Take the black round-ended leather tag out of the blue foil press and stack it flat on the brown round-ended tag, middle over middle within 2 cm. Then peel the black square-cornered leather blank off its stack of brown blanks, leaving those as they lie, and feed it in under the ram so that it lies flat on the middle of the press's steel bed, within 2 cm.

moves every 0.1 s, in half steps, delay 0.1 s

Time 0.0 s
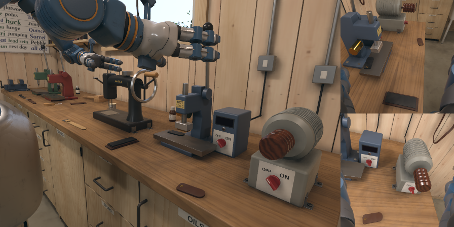C514 R503496360573522565568481429115t500428616i515570617m485570617e432414317 L431504471583520448448497415115t500572616i515429617m485429617e350435462

hold
Rt500505503i500497501m500497501
Rt500527508i499485506m500485506
Rt500552506i498469508m500469508
Rt500570492i497460506m500460506
Rt500559485
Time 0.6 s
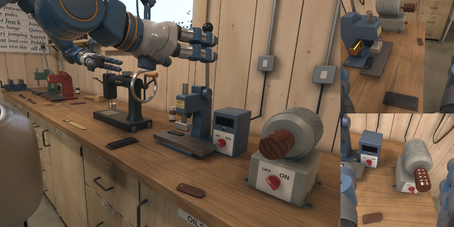C514 R503496360573522565568481429072t500459624i514554624m485554624e432414317 L431504471583520448448497415115t500572616i515429617m485429617e350435462

hold
hold
Ri500492499m500492499
Rt500506495i500494499
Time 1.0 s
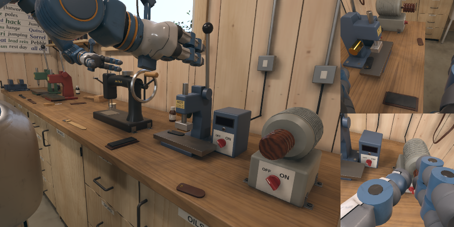C514 R503496360573522565568481429000t500506610i512529625m485529625e432414317 L431504471583520448448497415115t500572616i515429617m485429617e350435462

R501504509497498499500
R500512523495496499500
R499524547490494499500
R498538573483492498500
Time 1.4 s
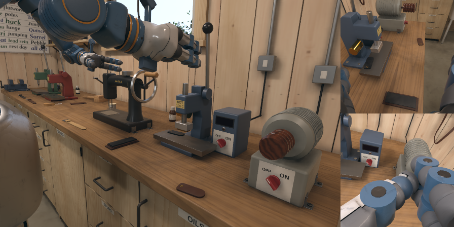C514 R503498364572523565569478431000t500510606i512524624m485524624e435415318 L431504471583520448448497415115t500572616i515429617m485429617e350435462

R497550590477488497500
R496554597475486496500
R492556597473486497500
R485558594473486497500
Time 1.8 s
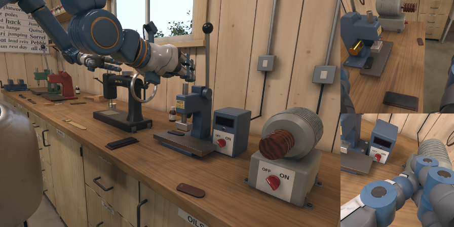C514 R503509384567533567574466443000t500510606i512524624m485524624e448420327 L431504471583520448448497415115t500572616i515429617m485429617e350435462

R480560593472486495500
R478562589472486495500
R477556576476486498500e519520596
R482542557481490499500e488506615
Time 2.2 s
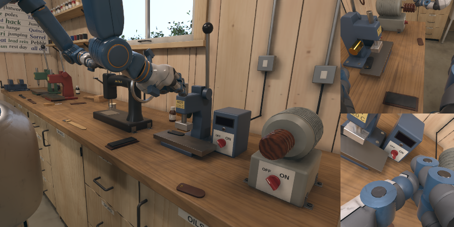C514 R499523404560545566579454459000t500510606i512524624m485524624e456426345 L431504471583520448448497415115t500572616i515429617m485429617e350435462

R484532544485492497500e466500624
R483530542486492496500e454506624 L497498499
R482536552485492497500e436518641
R478548570477490497500e409536666
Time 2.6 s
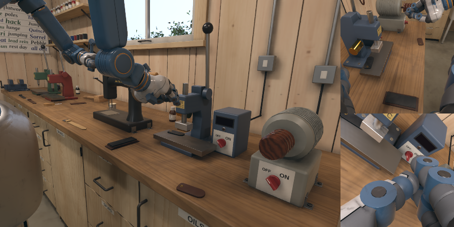C514 R495531414557552564580448471000t500510606i512524624m485524624e447428373 L431504471583520448448497415115t500572616i515429617m485429617e350435462

R479552586475486496500e393554662
R478554594472484495500e400564630
R479556595472486495500e418564594
R484554595472486495500e430566575
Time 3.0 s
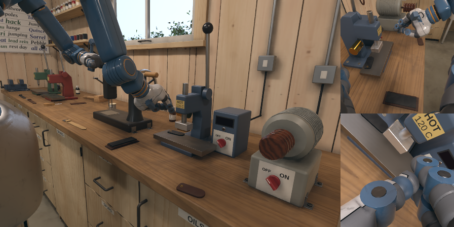C514 R491542433552562558581442490000t500510606i512524624m485524624e426441401 L431504472583520448448497415115t500572616i515429617m485429617e350435462

R489550592475486496500e438568564
R490542587477488497500e449566551
R493534571482490497500e463554536
R497520546487494498500e482534520
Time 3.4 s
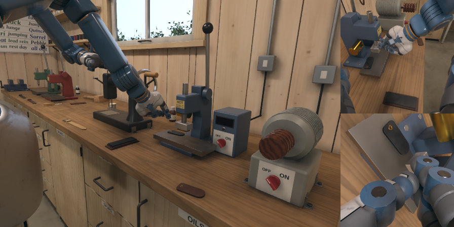C514 R489553453548571551579440509000t500510606i512524624m485524624e415455413 L431504471583520448448497415115t500572616i515429617m485429617e350435462

R499510522493498500500
R500504507
hold
hold
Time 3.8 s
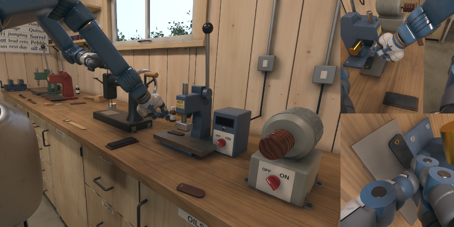C514 R489555457548573548579440513000t500510606i512524624m485524624e415457414 L431504471583520448448497415115t500572616i515429617m485429617e350435462

hold
hold
R502504503
R508510509497498502500
R516522519494498506500
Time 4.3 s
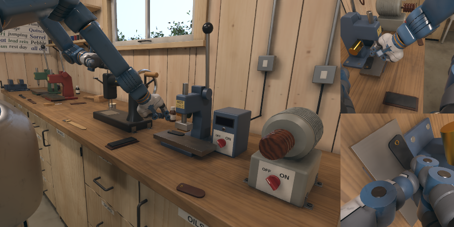C514 R490556458547574548579440514000t500510606i512524624m485524624e417457414 L431504471583520448448497415115t500572616i515429617m485429617e350435462

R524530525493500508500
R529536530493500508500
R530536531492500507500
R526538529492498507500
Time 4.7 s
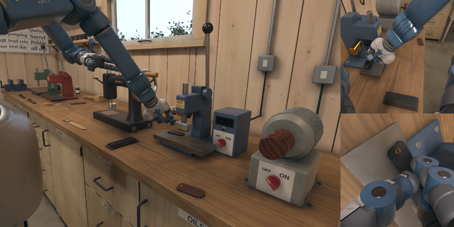C514 R495564465543579544582446517000t500511606i512524624m485524624e432462411 L431504471583520448448497415115t500572616i515429617m485429617e350435462

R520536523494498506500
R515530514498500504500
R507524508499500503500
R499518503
